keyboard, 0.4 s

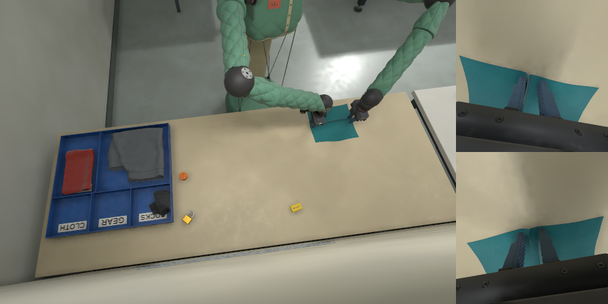R 458 1223 665, 5 100 1, -12 0 99, 24. L 678 1223 691, -5 100 -1, 13 0 -99, 21. Base. Camera 1237, -2 93 37, 100 2 0

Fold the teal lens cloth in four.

R> s1 x6 L> x4
